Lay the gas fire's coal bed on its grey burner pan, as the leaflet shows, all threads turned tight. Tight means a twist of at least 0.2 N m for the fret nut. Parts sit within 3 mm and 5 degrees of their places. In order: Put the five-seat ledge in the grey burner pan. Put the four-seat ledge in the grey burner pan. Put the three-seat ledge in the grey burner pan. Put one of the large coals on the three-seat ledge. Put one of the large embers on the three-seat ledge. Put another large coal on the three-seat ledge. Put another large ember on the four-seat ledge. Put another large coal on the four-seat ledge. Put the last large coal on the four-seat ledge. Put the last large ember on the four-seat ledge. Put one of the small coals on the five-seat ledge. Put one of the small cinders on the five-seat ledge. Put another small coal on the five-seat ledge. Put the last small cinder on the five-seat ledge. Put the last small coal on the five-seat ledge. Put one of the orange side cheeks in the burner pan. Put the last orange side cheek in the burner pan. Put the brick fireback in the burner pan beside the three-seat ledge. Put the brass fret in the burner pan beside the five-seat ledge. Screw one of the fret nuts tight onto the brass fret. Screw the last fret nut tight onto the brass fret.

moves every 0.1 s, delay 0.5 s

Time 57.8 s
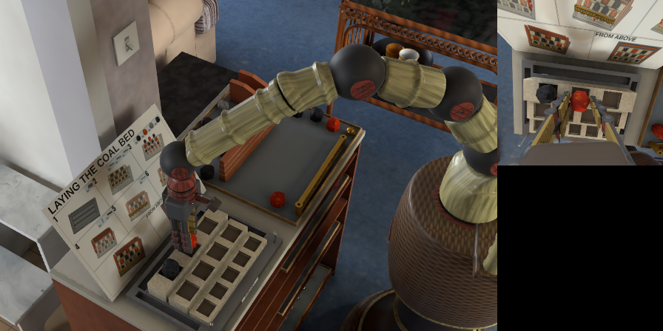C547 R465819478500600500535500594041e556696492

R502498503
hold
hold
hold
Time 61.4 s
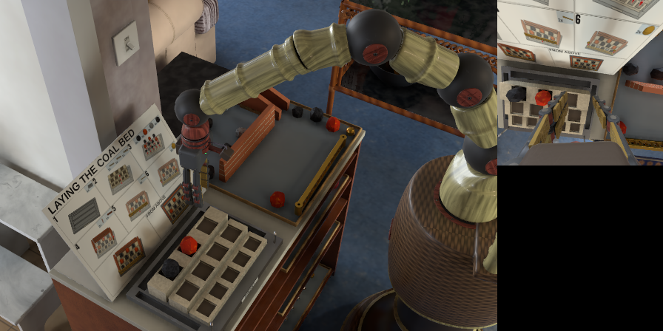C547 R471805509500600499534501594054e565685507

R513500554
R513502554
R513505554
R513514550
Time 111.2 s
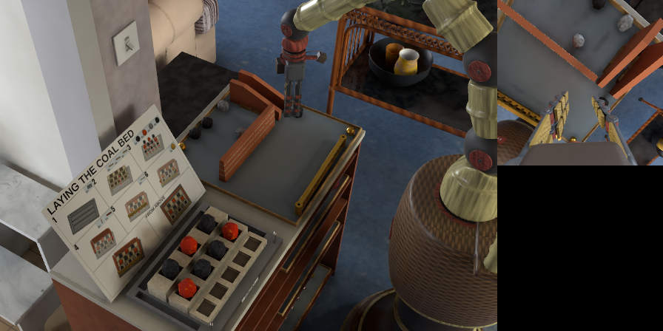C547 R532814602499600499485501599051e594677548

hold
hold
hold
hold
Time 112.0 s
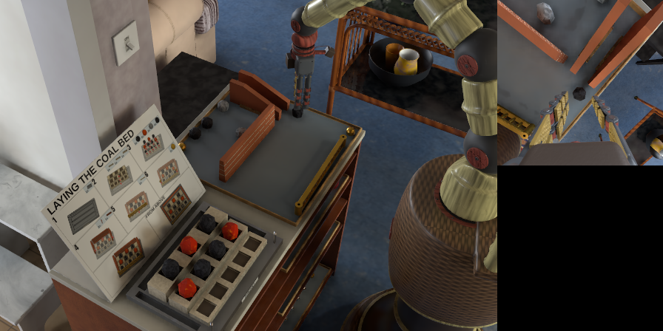C547 R540824619500600500483500599051e593685560

hold
R501511499500500500497
R501522498
R501526498
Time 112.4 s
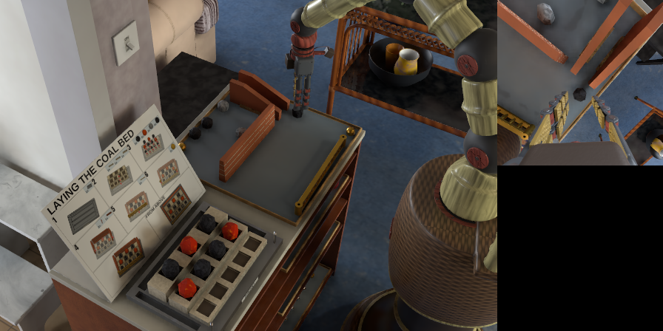C547 R539824618500600500483500599051e593686560

R500519499
R500509499
hold
hold
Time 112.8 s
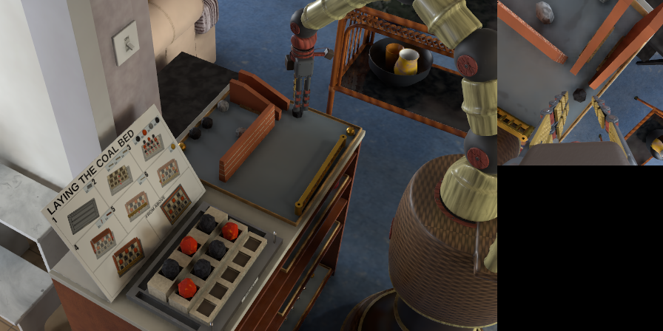C547 R540827618500600499483501599051e593686560

R501498499
hold
Re495498504
hold
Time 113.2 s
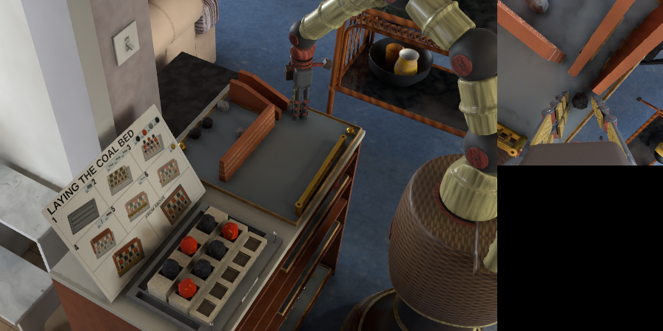C547 R539835618500600499483501599048e590691563

hold
hold
hold
hold
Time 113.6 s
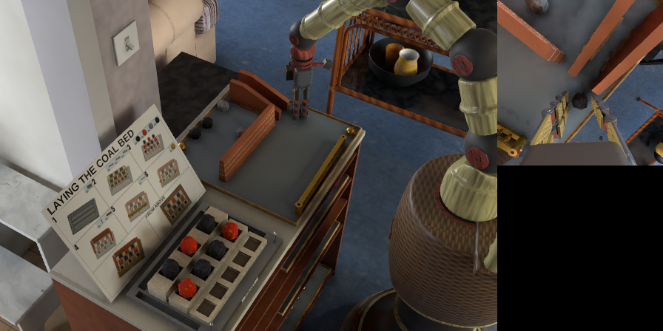C547 R539835618500600500483501599048e590691563

R501498499
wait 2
R501498498500500501460
R501498498500500501460
R501498499500500500460
hold
R500498499501500500460
R501498498500500500464
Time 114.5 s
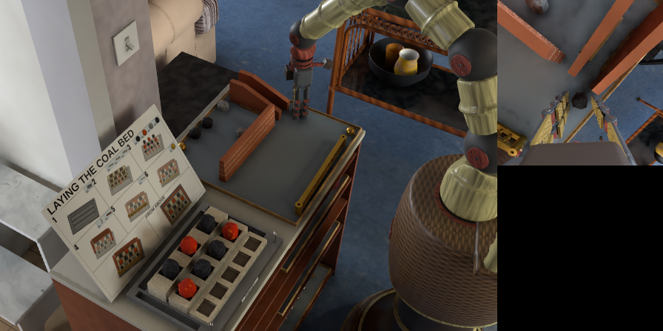C547 R540835618500600500483501599048e590691563

R501498498500500500500
hold
R499491495
R498479487
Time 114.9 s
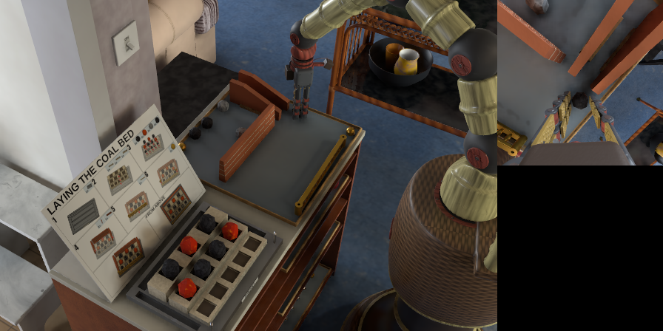C547 R540835618500600499483501599036e590691563

R495472473
R492474457500501500500
R490481447
R488487444500502500500
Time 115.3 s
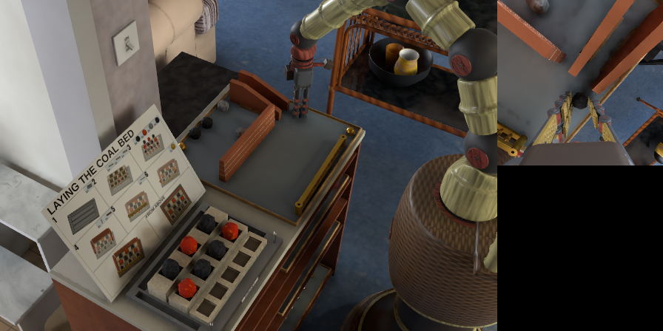C547 R540835618500600500483500599034e590690563

R488492443499502500500
R488493443
R488493442499501500500
R488492442499502500500
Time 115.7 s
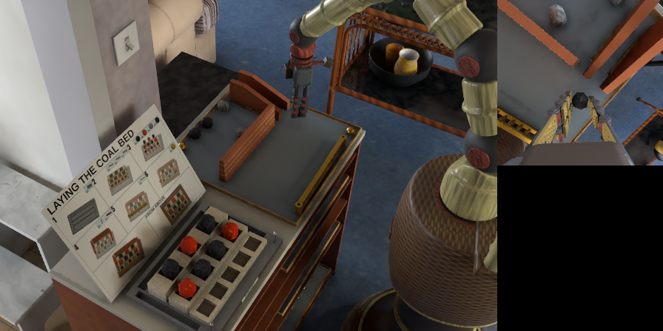C547 R538826608499600500483500599034e592683555

R488493442499502500500
R487493443
R487493443499501500500
R485492444499502500500
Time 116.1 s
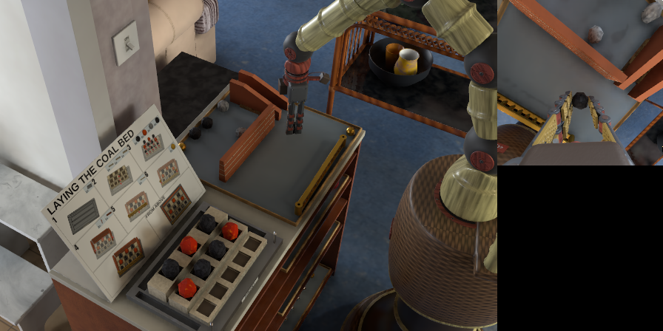C547 R533822585500600501485499599034e592676542

R484493444
R483493445499502501500
R482493445
R481492446499502500500
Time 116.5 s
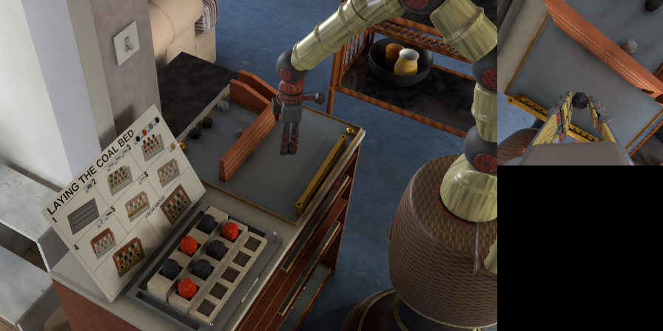C547 R528820561500600501488499599034e591672530

R480492446
R479493446499501500500
R479494446499501501500
R477493447499502501500
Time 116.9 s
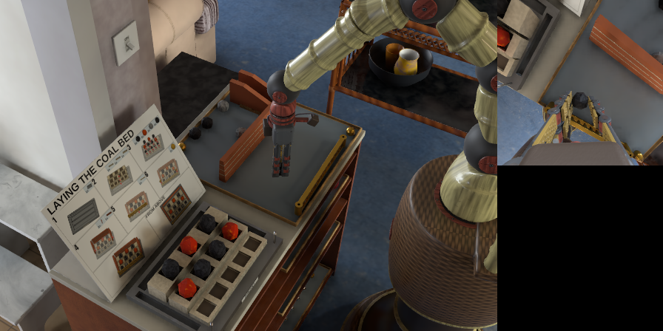C547 R522817538500600501490499600034e590670518

R476492448
R475492448498502500500
R475493449
R474493449499502501500
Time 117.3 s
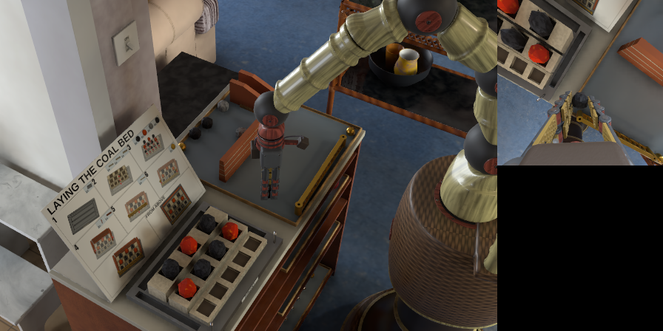C547 R514815515500600501492499600034e587670508

R474493449
R474493449499502501500
R474493449
R474492449499501500500
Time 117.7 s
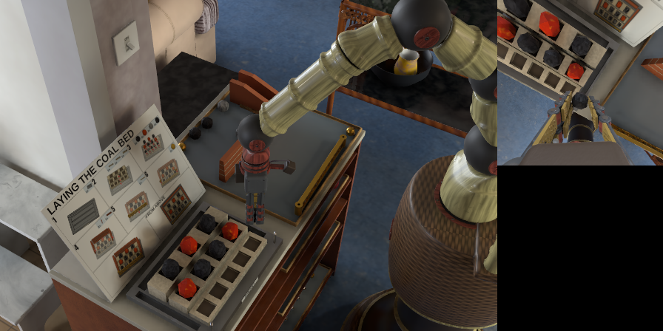C547 R504812493500600501495499600034e583672499

R474496449499501500500
R474501449499502501500
R477513455
R482528465500501501500
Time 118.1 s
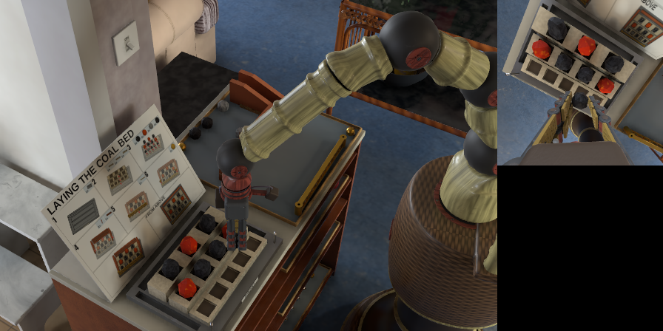C547 R494810472500600500497500600034e576677489

R490539479
R496539491
R500527500
R502511503
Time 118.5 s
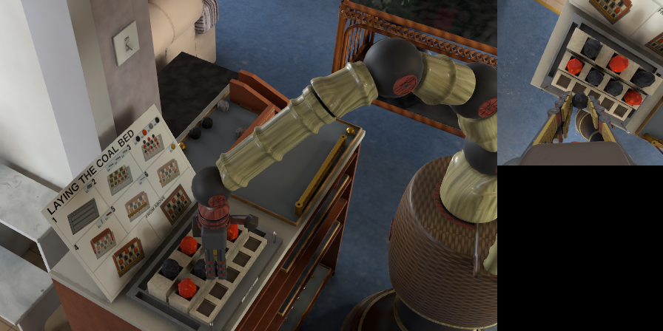C547 R483809450500600500499500600034e569685479

hold
hold
hold
hold
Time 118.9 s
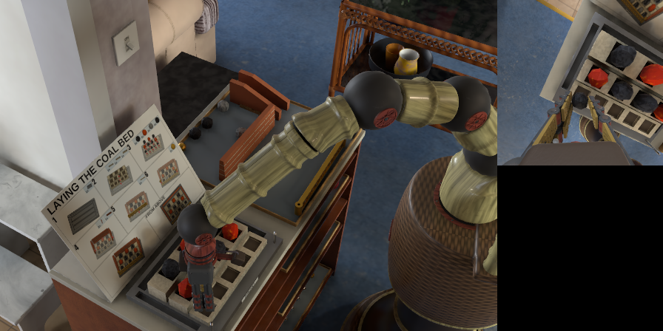C547 R477823439500600501500499600034e561697472

hold
R501498503
hold
hold
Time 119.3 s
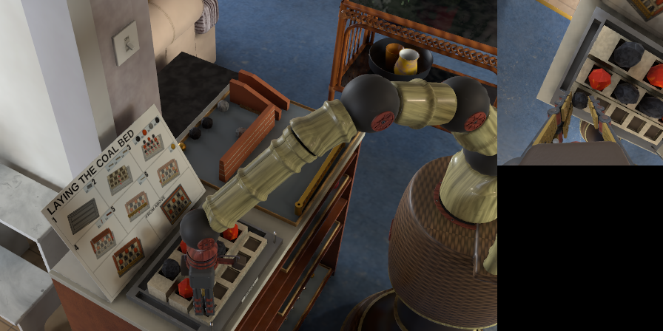C547 R478826439499600500500500600034e560698472

hold
R502503501499500500500
R502507501
R502507502
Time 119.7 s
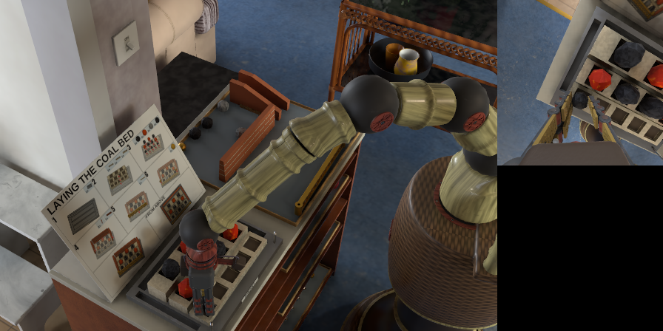C547 R477827440500600500500500600034e560698472

R501503501
hold
R502499500
hold
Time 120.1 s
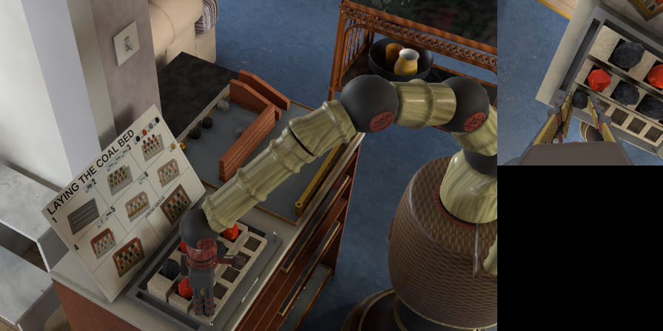C547 R478828440500600500500500600034e560698472

hold
R502499501500501500514
hold
R502499501500500500500
hold
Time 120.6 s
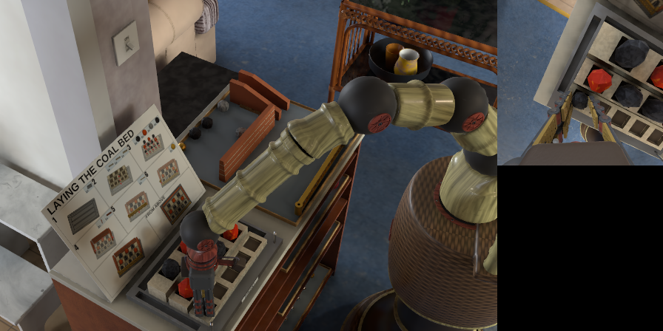C547 R478829440500600499500501600034e559699472

hold
hold
R501495500
R501482500
R501466502
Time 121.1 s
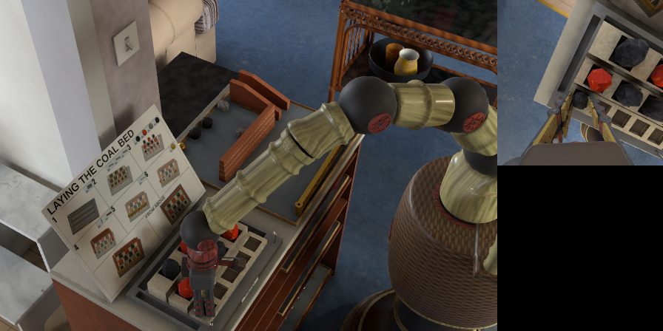C547 R478830440500600499501501600036e559699472

R502453510500501500500
R504451520500502500500
R506460535500504500500
R507473548500505500500
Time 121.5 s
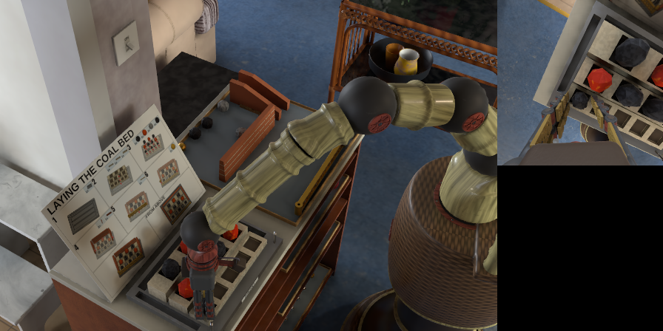C547 R478829440500600499500501600048e559699472

R509487557500506499500
R508493558500506499500
R509497558501506500500
R509497558501505500500
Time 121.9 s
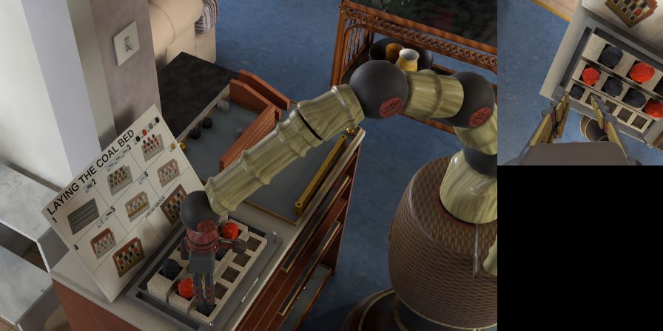C547 R478814444499600499502501600048e564690476

R510497558501505500500
R509496558500506500500
R509497558501506500500
R509498559501506499500
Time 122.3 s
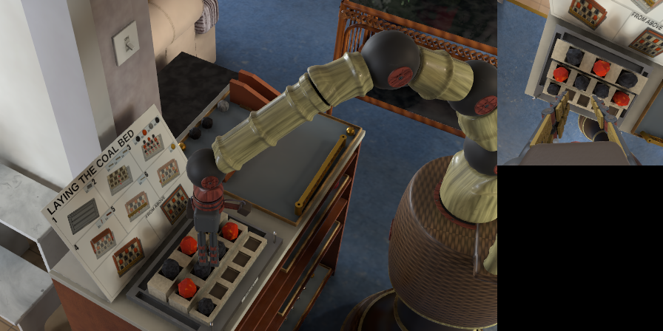C547 R481807465500600499509501600048e569682487

R509498558501506500500
R510498558500506500500
R510497558501505500500
R509496559501505500500
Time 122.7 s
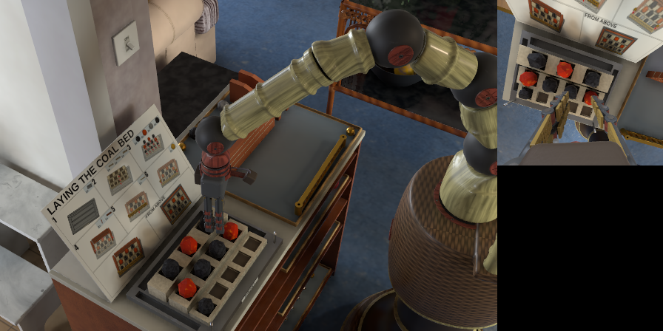C547 R483806489499600499517501598048e572679498

R508496558501506500500
R509497558501506500500
R509497558501506500500
R509498558501506500500
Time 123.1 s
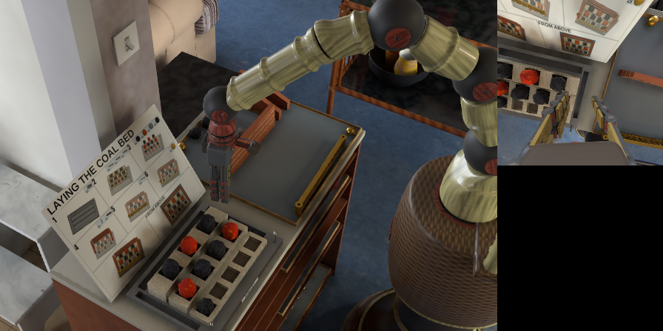C547 R486806513499600499526501597048e574677508

R509497558501506500500
R509498558501505500500
R509498558500505500500
R509500558500506500500
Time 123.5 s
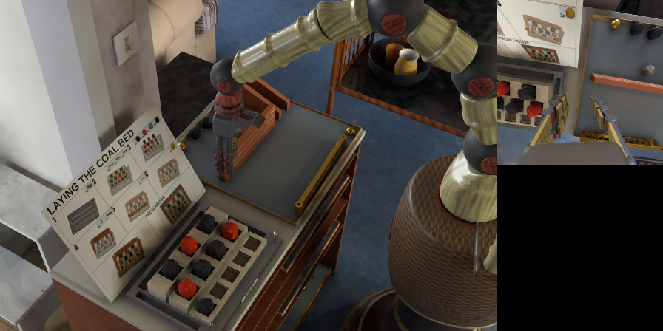C547 R489805537499600499533501594048e576677519

R509504557501506500500
R508511554501506500500
R507526542501504500500
R505539529501503500500
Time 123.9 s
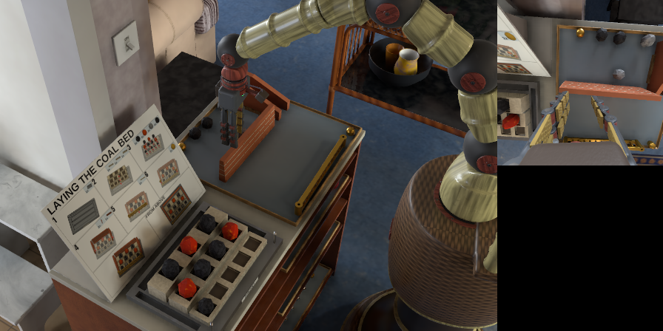C547 R492805561499600499541501591048e576679529

R503541514
R501532504
R501517498
R501505497
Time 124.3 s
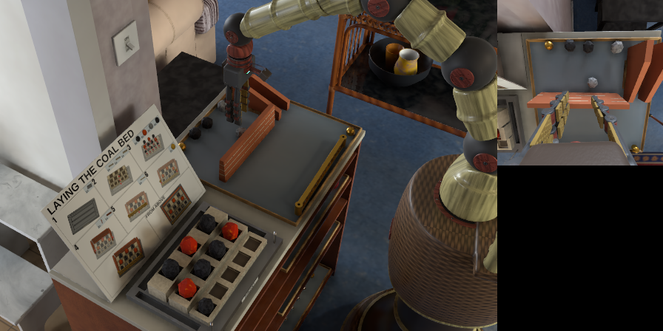C547 R495807584499600499548501588048e575684541

hold
hold
hold
hold
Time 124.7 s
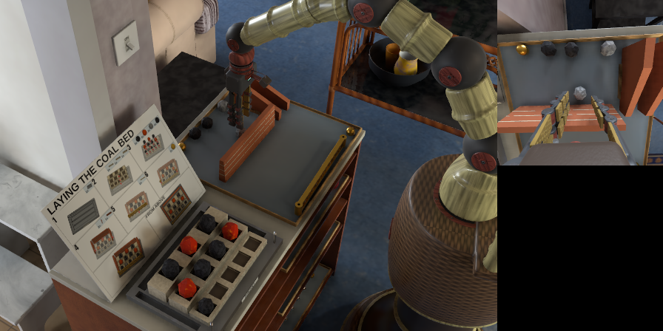C547 R496823593500600499551501586048e571694548

R501498498
R501498497
hold
hold
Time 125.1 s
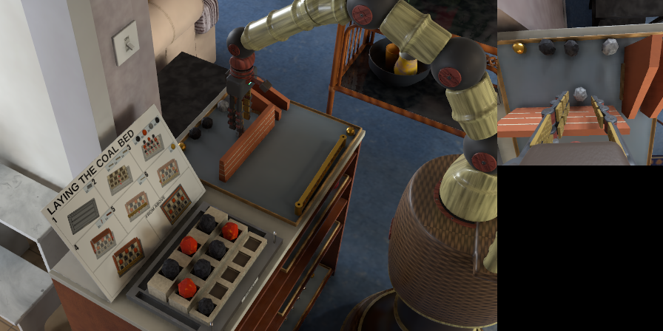C547 R496824593499600500551501586048e571694548

hold
R501510500
R501522501
R501527501
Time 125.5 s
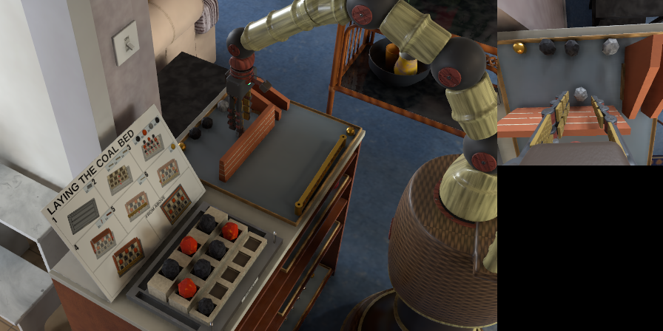C547 R496824592499600500551501586048e571694548

R500519501
R501509500
hold
hold
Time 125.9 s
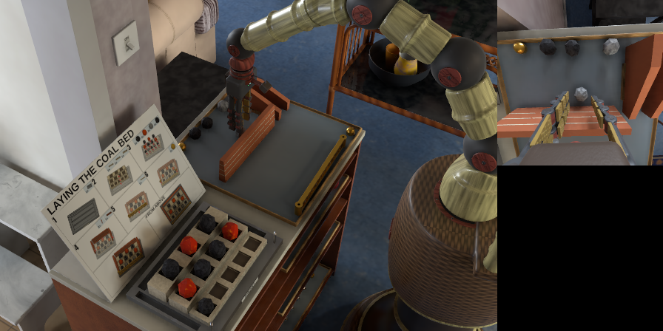C547 R496825592499600500551501586048e570695548

hold
R500499499500500500460
R500499499500500500460
R500498499500500500460
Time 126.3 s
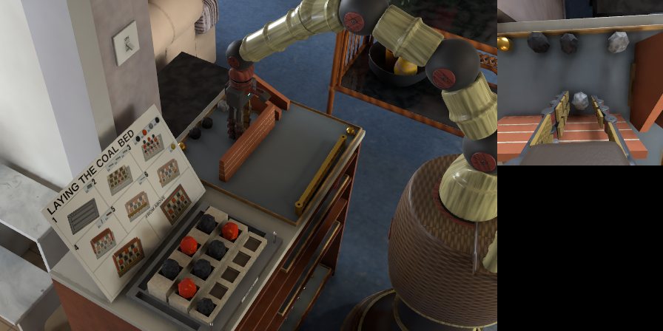C547 R496835593500600499551501586048e567700550

hold
hold
R501498499500500500460
R501498499500500500462
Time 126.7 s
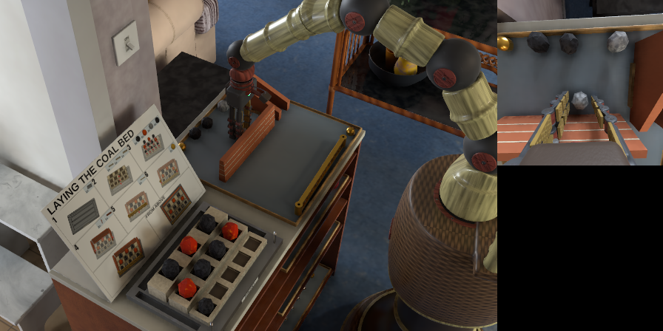C547 R496835593500600500551501586048e567700550

hold
hold
hold
R501496499
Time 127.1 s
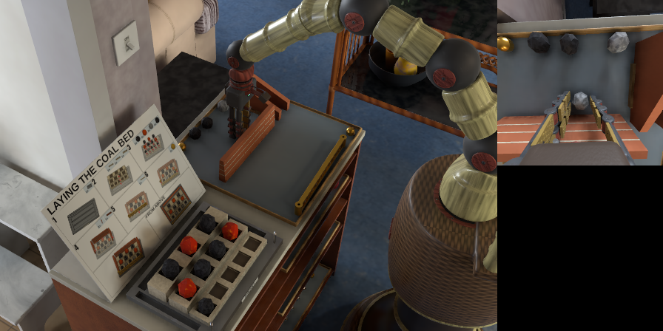C547 R496835593500600499551501586038e567700550

R501483499
R501466500
R501450500
R502444497
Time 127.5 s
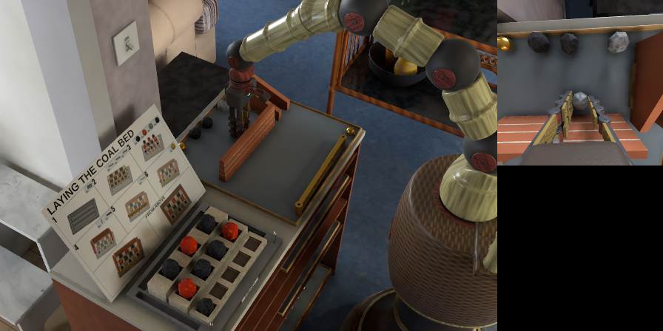C547 R496835593500600499551501586033e567700550

R500445489
R498450478
R496465462
R496478449
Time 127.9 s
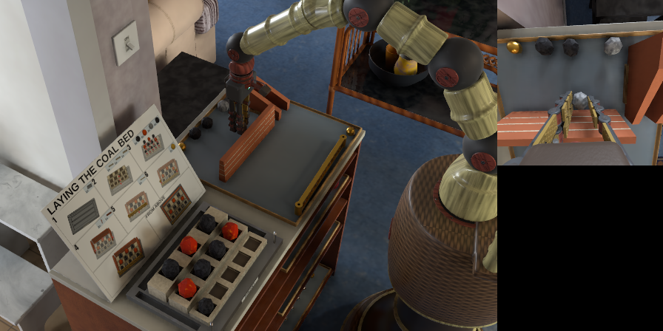C547 R495826593499600500551501586033e569696549

R495491442
R495497441
R496501441
R496501442
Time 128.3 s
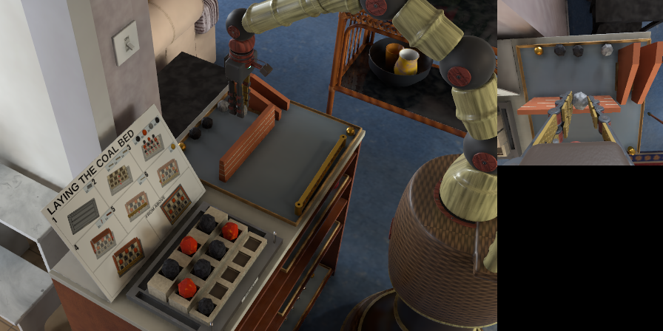C547 R495805587499600500551501586033e576685543

R496500442
R496501442
R495501442
R495501443
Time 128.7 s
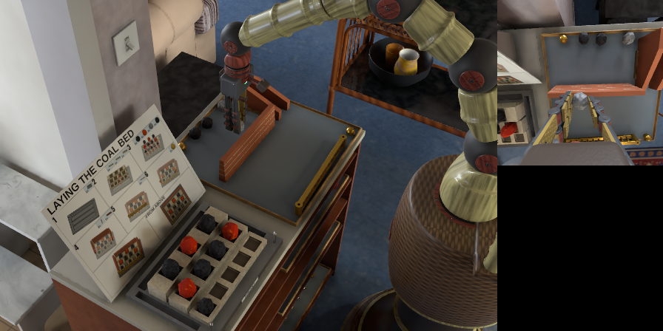C547 R493802564500600500551500586033e578679532

R496501443
R496500443
R496501443
R496500444
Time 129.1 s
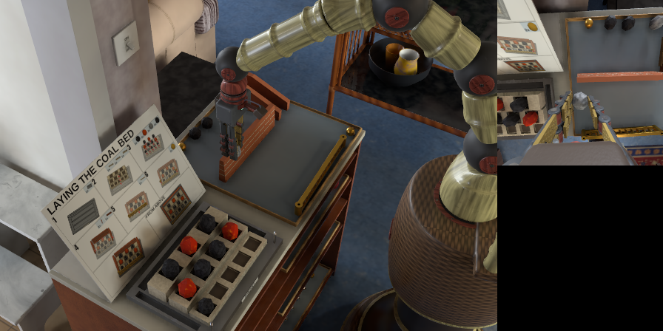C547 R491803540500600500551500586033e578676521

R496501444
R496501443
R496501443
R496500443
